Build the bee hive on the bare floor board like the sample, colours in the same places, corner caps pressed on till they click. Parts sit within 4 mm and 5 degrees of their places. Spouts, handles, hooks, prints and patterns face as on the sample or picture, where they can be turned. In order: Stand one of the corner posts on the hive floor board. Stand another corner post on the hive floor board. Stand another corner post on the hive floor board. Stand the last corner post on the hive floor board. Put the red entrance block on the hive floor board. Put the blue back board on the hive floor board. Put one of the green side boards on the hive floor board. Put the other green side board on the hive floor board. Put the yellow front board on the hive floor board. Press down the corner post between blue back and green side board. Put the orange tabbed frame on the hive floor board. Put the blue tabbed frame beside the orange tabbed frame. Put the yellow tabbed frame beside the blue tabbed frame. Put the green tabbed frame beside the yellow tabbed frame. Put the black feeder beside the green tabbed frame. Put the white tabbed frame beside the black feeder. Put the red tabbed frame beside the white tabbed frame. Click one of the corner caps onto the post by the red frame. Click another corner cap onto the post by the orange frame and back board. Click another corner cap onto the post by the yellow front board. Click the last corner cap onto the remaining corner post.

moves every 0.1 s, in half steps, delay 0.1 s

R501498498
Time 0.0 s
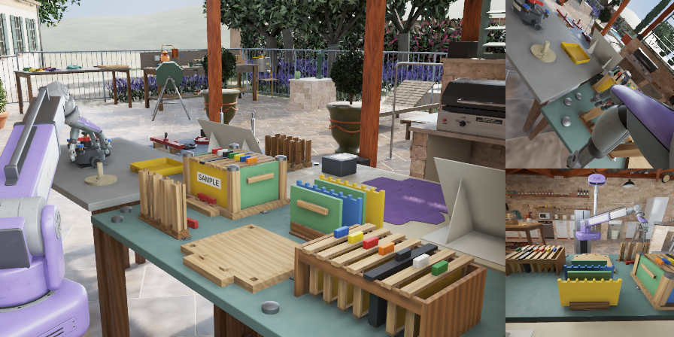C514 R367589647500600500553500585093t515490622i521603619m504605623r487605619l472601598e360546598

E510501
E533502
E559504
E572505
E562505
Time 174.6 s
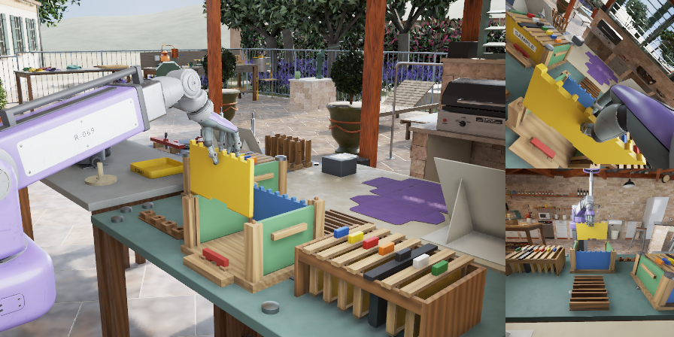C514 R478575569501600502572498569007t515540624i522562623m504561624r487575619l473576607e446530526

hold
R500498497
hold
hold
hold
R500498497
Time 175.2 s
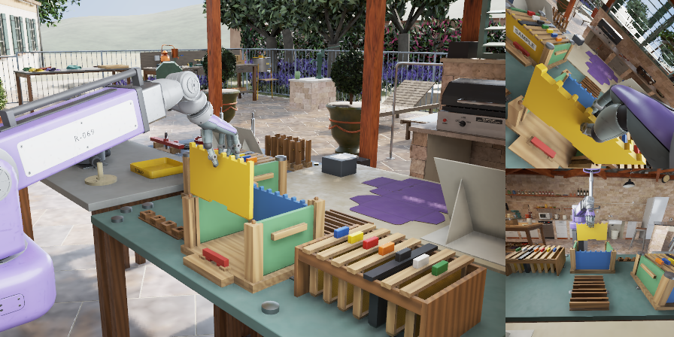C514 R478576569502600501572498569007t515540624i522562623m504561624r487575619l473576607e446531526

R497502497
R497506497
R500508497
R500508497
R501506496
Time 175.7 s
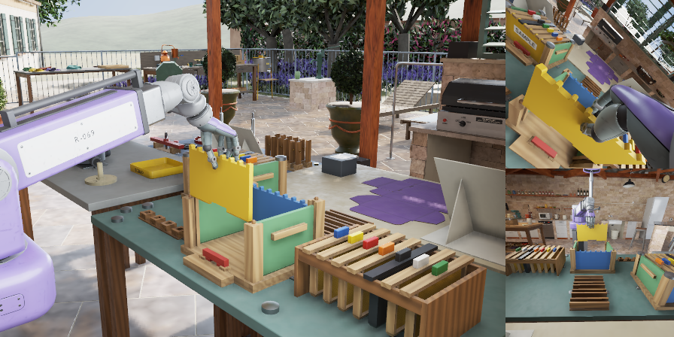C514 R477577569502600501572498569007t515540624i522562623m504561624r487575619l473576607e445532526

R501504496
R501504496
R501506496
R501508496
R501508496
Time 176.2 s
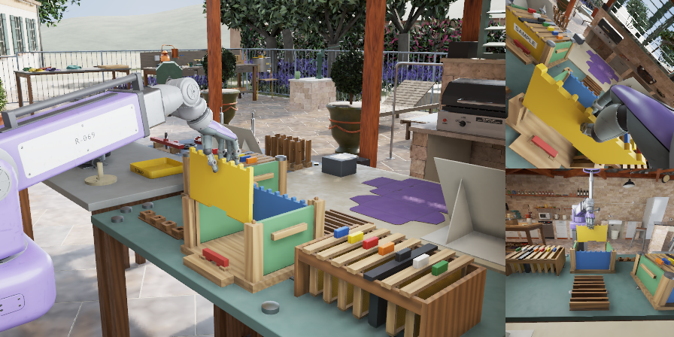C514 R478580569502600501572498569007t515540624i522562623m504561624r487575619l473576607e445534526

R500508497
R500504497
hold
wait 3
R500508500498500499500
R499522502
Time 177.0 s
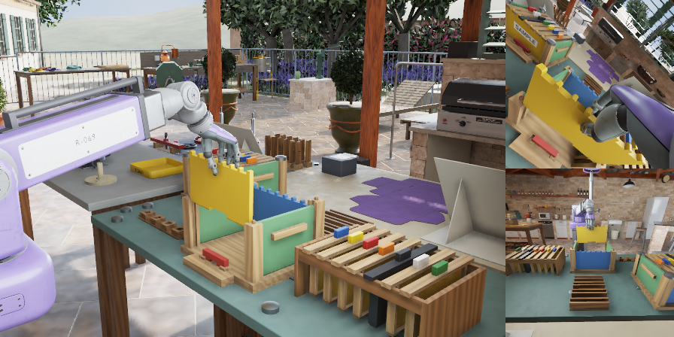C514 R478581569502600501572498569007t515540624i522562623m504561624r487575619l473576607e445535525

R497542503497500497500
R497558503497500497500
R497570500497500497500
R498576499
R500578497
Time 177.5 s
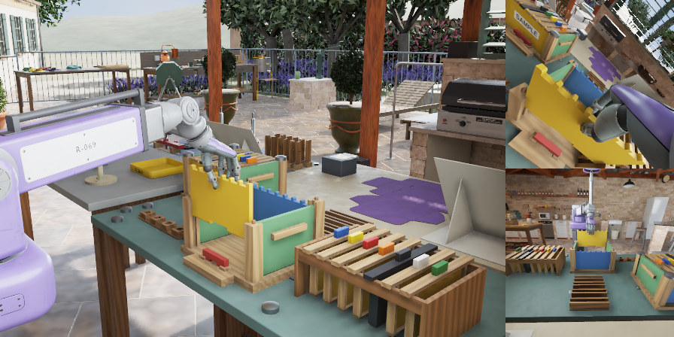C514 R477593570504600499572498569007t515540624i522562623m504561624r487575619l473576607e444544527

R501572496
R501562496
R500548497
R500536497
R500528497
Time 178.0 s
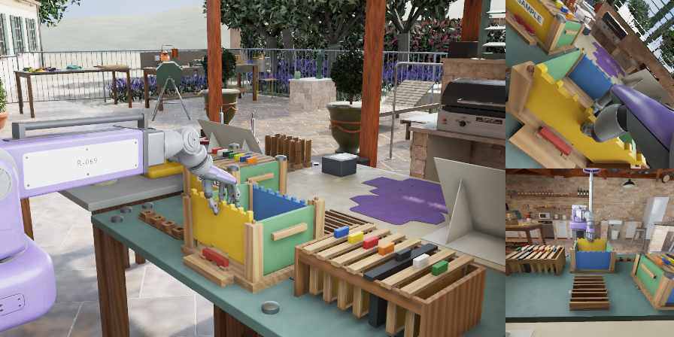C514 R477610570504600499572498569007t515540624i522562623m504561624r487575619l473576607e444558527

R500522497
R500518497
hold
hold
hold
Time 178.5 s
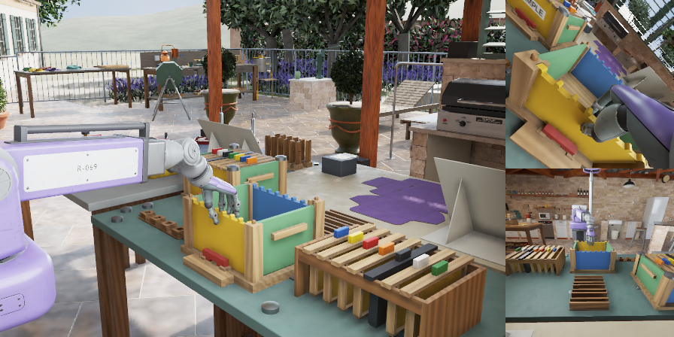C514 R477616570504600499572498569007t515540624i522562623m504561624r487575619l473576607e444563527

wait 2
Rt501483500i500506501m500507500r500495500l500495501
Rt503484500
Rt505483499m500507499
R500500497t500488499i500506501m500506500
Rt498498499i500506500m500502499
Rt496503499i500505500l499500500
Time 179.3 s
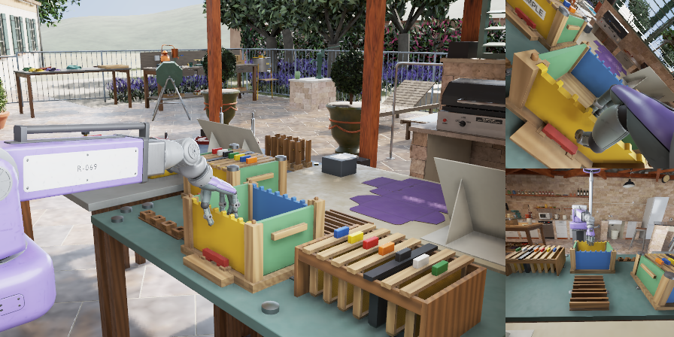C514 R477616570504600499572498569031t519523623i522568624m504568624r487570619l473572608e444563527

hold
hold
Rt500502500
Rl501500500
hold
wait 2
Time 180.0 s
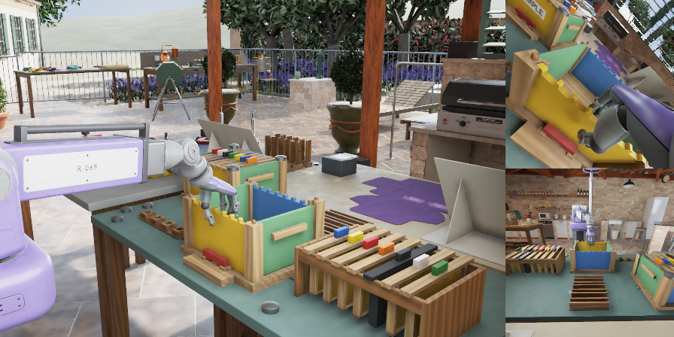C514 R477616570504600499572498569030t515526622i522573624m504569623r488570619l473571608e444563527

R501498498
hold
hold
R501498498
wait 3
R500488497t500498500i499498499m500502500r500502500l500502500
R501472498t500495500i499501499m500505500r500505500l500505499
R503448500t500491500i500505499m500509500r500508500l500508499
R508428499500504500500t500489500i500509500m500510500r500510500l500510498
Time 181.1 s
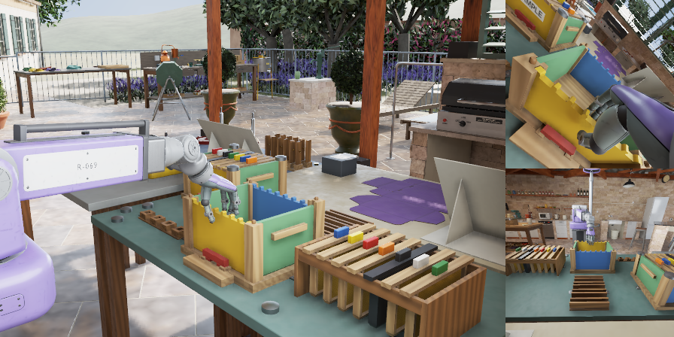C514 R477613570504600499572498569034t515523622i521573623m504572623r487573620l473575608e444561527

R529416504500512500500t500491500i500509500m500509500r500509500l500508498
R552418507502522501500
R576442513500532503500
R588472515500536503500
R596490517502540501500
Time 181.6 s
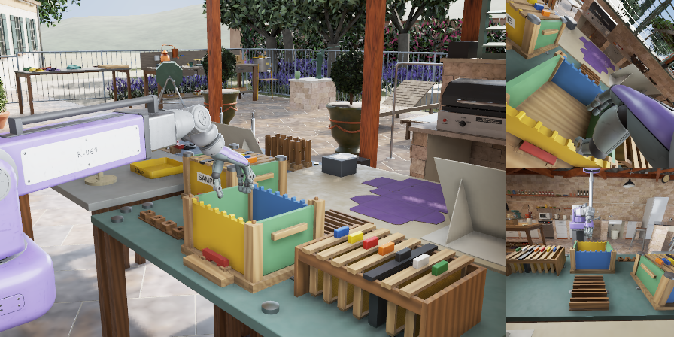C514 R488596572502600498582499557054t515513622i521583623m503582623r487583620l473584606e451547532

R598496515503540500500
R596498514501540498500
R595500516500540500500
R593500517500540500500
R592500516502540501500
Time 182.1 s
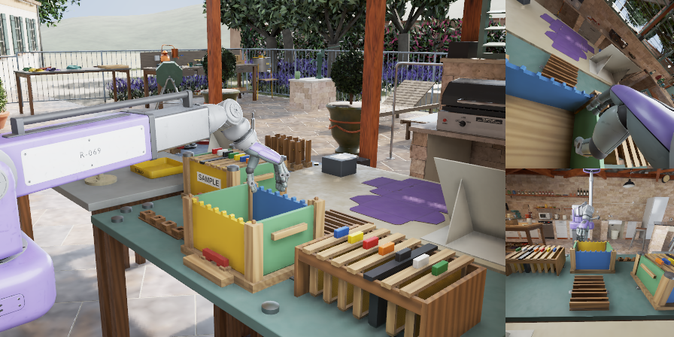C514 R512596577500600499597500526055t515513622i521583623m503583623r487583620l473584606e468546545

R586498513503536500500
R579498513501532498500
R566498509501528498500
R552498507501522498500
R534496503501516498500
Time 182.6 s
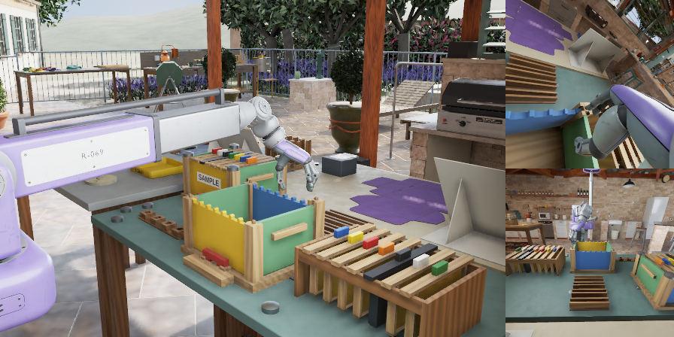C514 R531596580500600500600500498055t515513622i521583623m503583623r487583620l473584606e486546557

R523496501500510500500
hold
hold
hold
hold
hold
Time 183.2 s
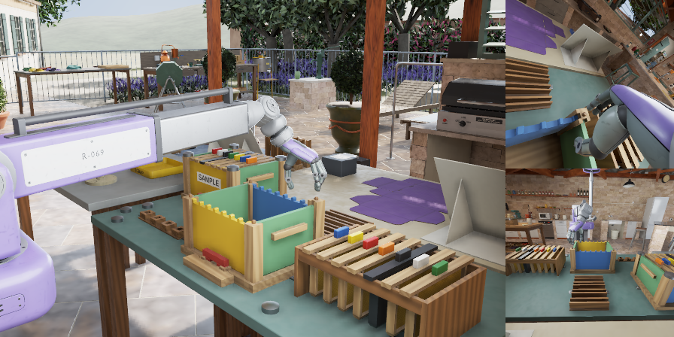C514 R535596581500600500600500492055t515513622i521583623m503583623r487583620l473584606e491546560

R498510499
R498520499
R498530499
R498530499
R500528497
R500522497
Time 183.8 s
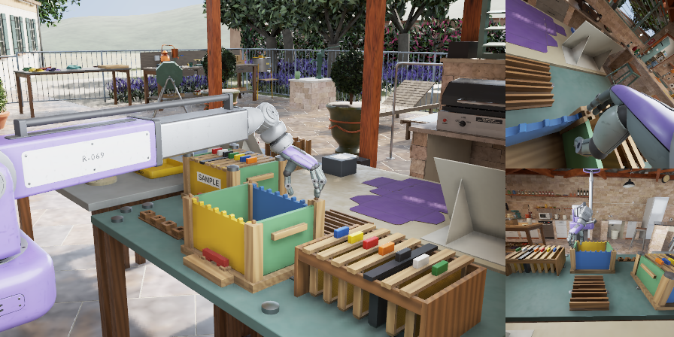C514 R535601581500600500600500492055t515513622i521583623m503583623r487583620l473584606e491550560

R500522497m501500500
R500524497
R500526497i499499500
R498530499m502500501
R500530500i498499500m503501501
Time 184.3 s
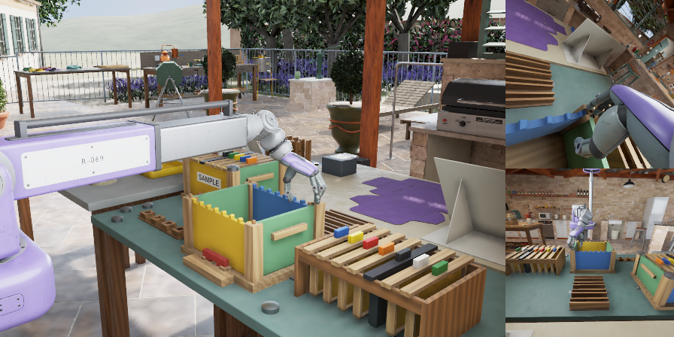C514 R535605581501600500600499492055t515513622i522583623m503582622r487583620l473584606e490555560

R500528500
hold
R500526500i497499500
Ri497499500
Rm504502503
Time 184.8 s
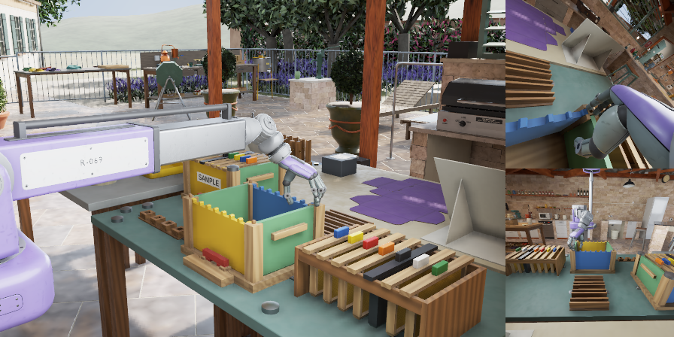C514 R535607581503600500600497492055t515513622i522583623m503582621r487583620l473584606e490557561

hold
R502520501t500504500i498497500m502498502r500497500l500497501
R502512501t500507500i499494500m501494501r500493500l500494501
R502496501t500510500i499491500m501491501r500490500l500491502
R500476500502500507500t500509500i499490500m501489501r500489500l500490501
R498460499i499491500m501489501l500491501
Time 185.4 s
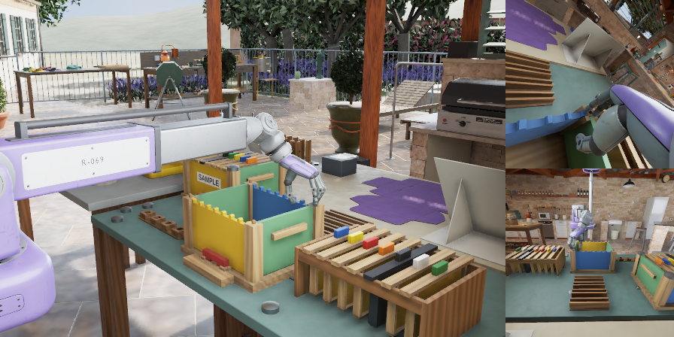C514 R535606581502600499600498492042t515520622i522577623m503577623r487575620l473577607e490556561

R500448497t500504500i499494500m501496500r500495500l500494500
R500454497i500494500m500496500r500496500
R500466497t500504500
R500480497t500503499i500496500
Rt501512497i499493499m500496499
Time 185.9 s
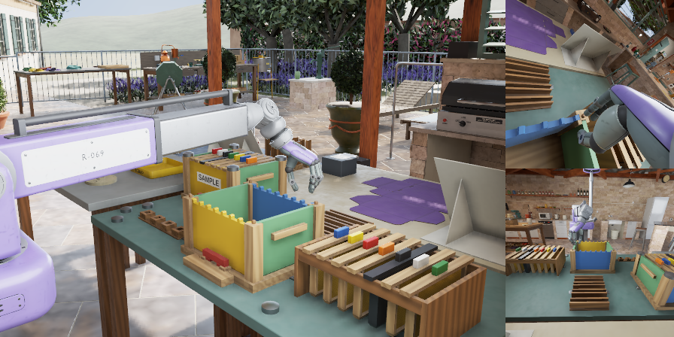C514 R535597581500600500600500492025t515527622i521567623m504567623r487567620l473569608e490547560

Rt500502500i499500500m500499500
Ri500502500
Rt499496501
Rm500501500
B504505500
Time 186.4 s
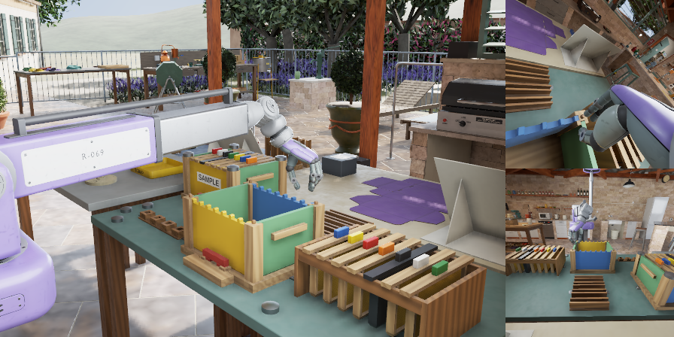C514 R535596581500600500600500492021t515530622i521566623m504566623r487567620l473569608e491546560

B511515500
B519526500
B525536500
B531544500
B536550499
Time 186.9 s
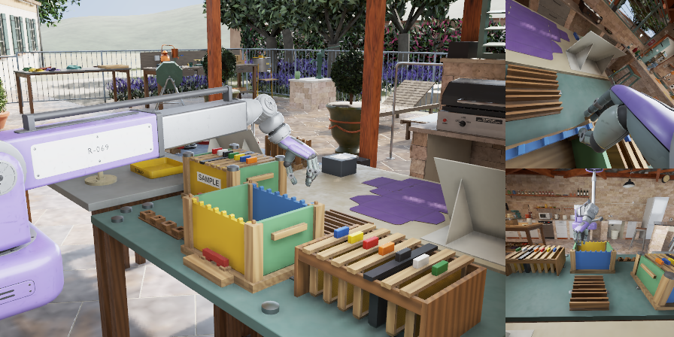C514 R534596595500600500600500492022t515529622i521566623m504566623r487567620l473569608e490546572

B539553499
B539554500
B537552500
B535549500
B530543500
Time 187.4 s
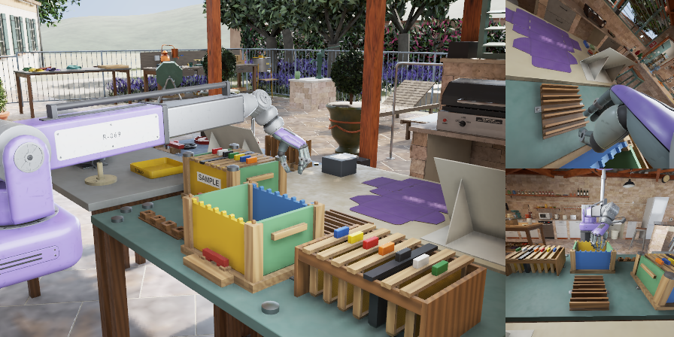C514 R531596629500600500600500492022t515529622i521566623m504566623r487567620l473569608e487546605

R500496494 B525535500
B518525499
B511514500
hold
hold
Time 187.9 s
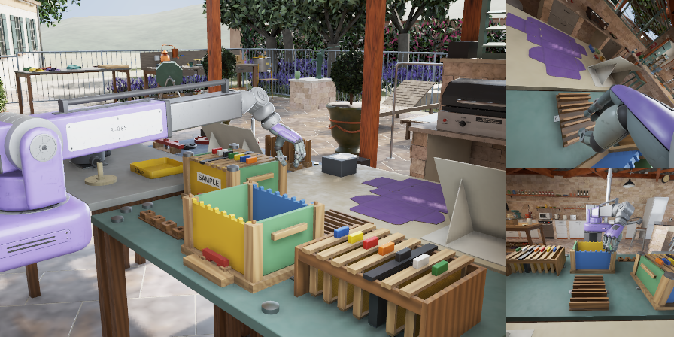C514 R529596646500600500600500492022t515529622i521566623m504566623r487567620l473569608e485546624

hold
hold
hold
hold
hold
R505498485500502500500
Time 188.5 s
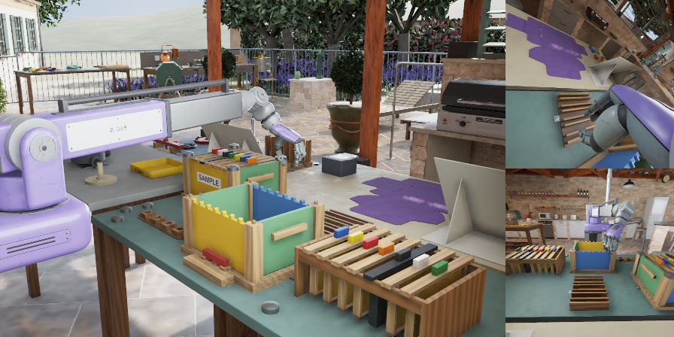C514 R529596646500600500600500492022t515529622i521566623m504566623r487567620l473569608e485546625

R509500471500504500500
R517500446500508500500
R525502424500512500500
R535504401500518500500
R538504391500520500500
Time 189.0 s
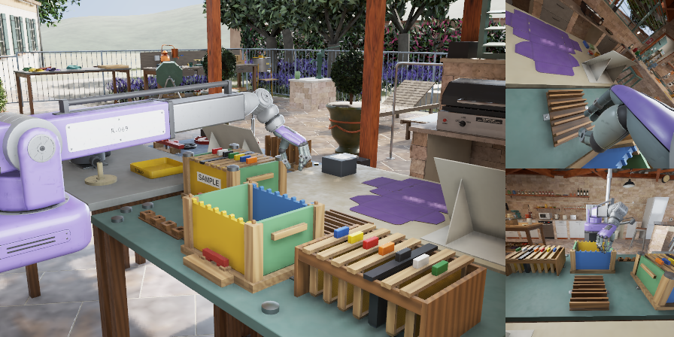C514 R533597635500600500599500486022t515529622i521566623m504566623r487567620l473569608e488547618

R541504382500520500500
R541504382500520500500
R541506382500520500500
R541506385498520499500
R541506385498520499500
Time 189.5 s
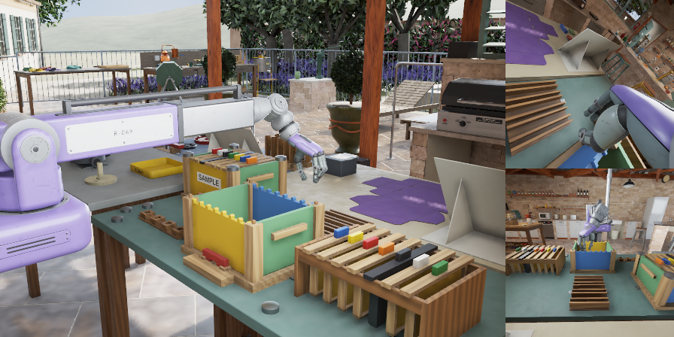C514 R543599608500600501595501470022t515529622i521566623m504566623r487567620l473569608e495548598

R541504385498520499500
R541504385500520500500
R539506384500522500500
R539506386500520500500
R539506386498520499500
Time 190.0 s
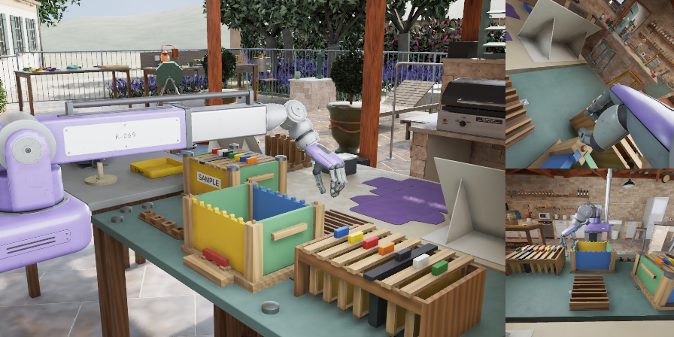C514 R553600580500600501589500453022t515529622i521566623m504566623r487567620l473569608e505550578

R541506385498520499500
R539506384498520499500
R539506384498520499500
R541504385498520499500
R541504385500522500500
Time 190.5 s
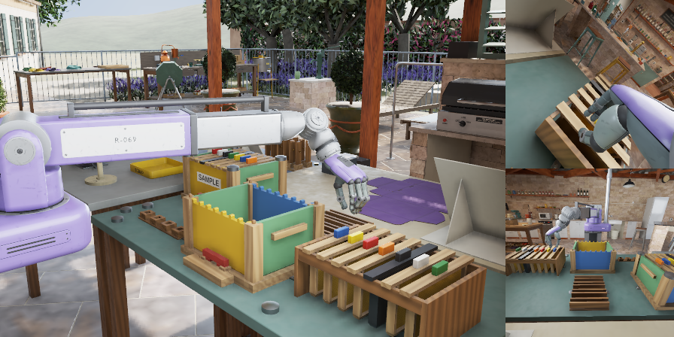C514 R563602552500600500580500440022t515529622i521566623m504566623r487567620l473569608e514551558

R541504388500520500500
R536506394498518499500
R534504402497518500500
R528504418498514499500
R523502433500512500500
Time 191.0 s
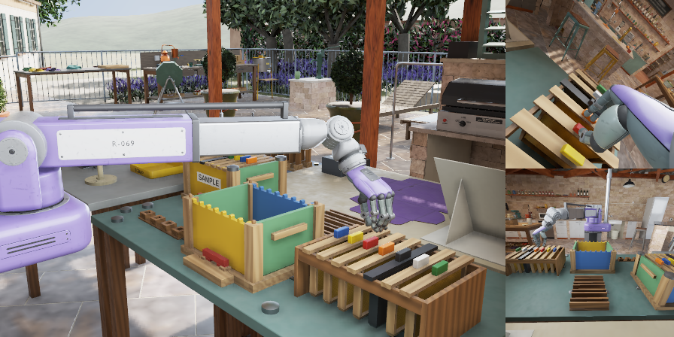C514 R573604527500600500569500428022t515529622i521566623m504566623r487567620l473569608e525553540

R513502454500508500500
R509500471
R505498485498502499500
hold
hold
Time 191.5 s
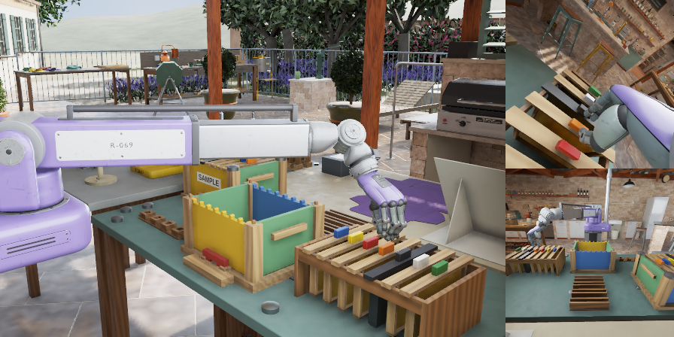C514 R576604518500600500565500424022t515529622i521566623m504566623r487567620l473569608e530553532

R497498500
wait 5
R497498500
hold
hold
hold
R497512500
R497526500500502500500
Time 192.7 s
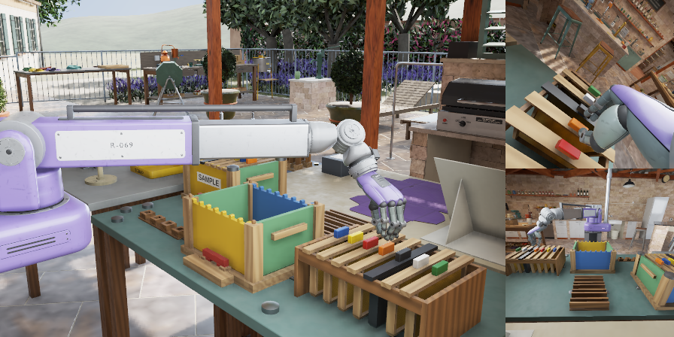C514 R576604518501600500565499424022t515529622i521566623m504566623r487567620l473569608e530554532

R500538500
R500540500
R498532499
R497524500
R498512499
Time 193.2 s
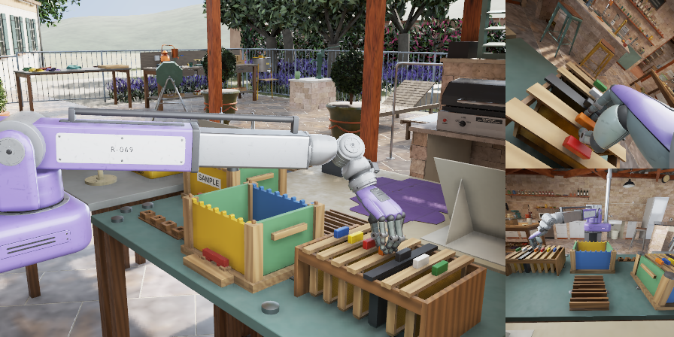C514 R576613518500600500565499424022t515529622i521566623m504566623r487567620l473569608e530560532

hold
hold
Ri500491498m500495500r500499500l500498500
Rt500510500i500490498
Rt500513499i500490498m500494500l500499500
R499500502500500500500i500491498m500493499
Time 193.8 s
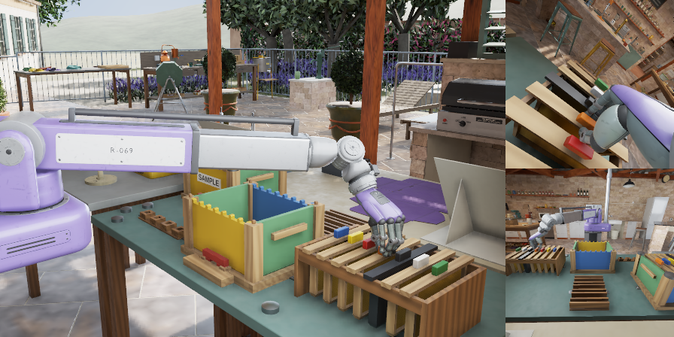C514 R576614518500600500565500424015t515531622i521560622m504563623r488566620l472568608e530562532

Ri500490497m500493498
R498500499m501492497
Rt500508497
Rt500509497
Rt500510497i499493498m500495498
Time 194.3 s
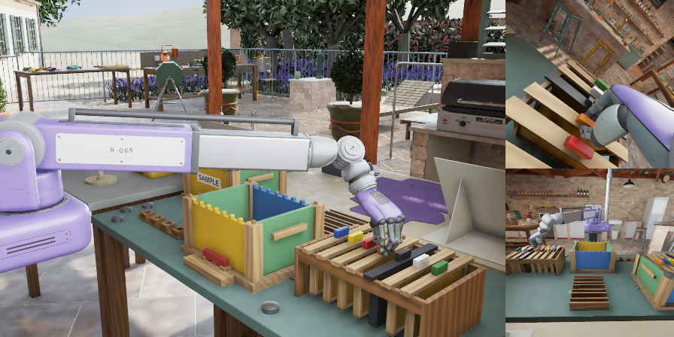C514 R576614518500600500565500424009t515534623i522557622m504559623r488566620l472568608e530562532

hold
hold
R500486500
R500470500
R498440499
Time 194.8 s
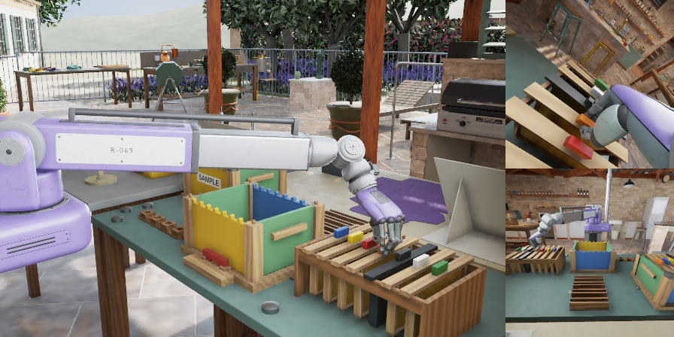C514 R576613518500600500565500424009t514534623i522557622m504559623r488566620l472568608e530561532

R497414500
R497390500
R497378500
R494374500
R489374507
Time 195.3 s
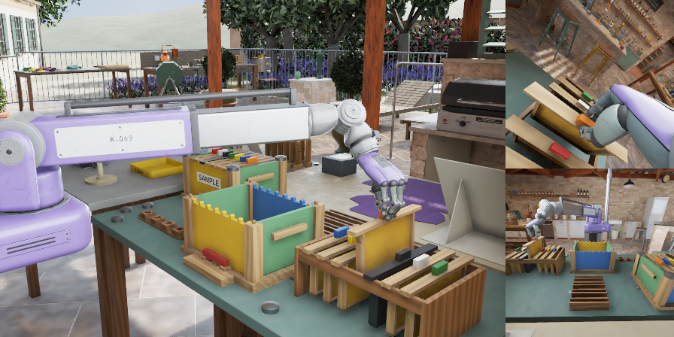C514 R576590518500600500565500424009t514534623i522557622m504558623r488566620l472568608e530544532

R469388524
R447406544
R424436564
R411466574
R404484581t501510497
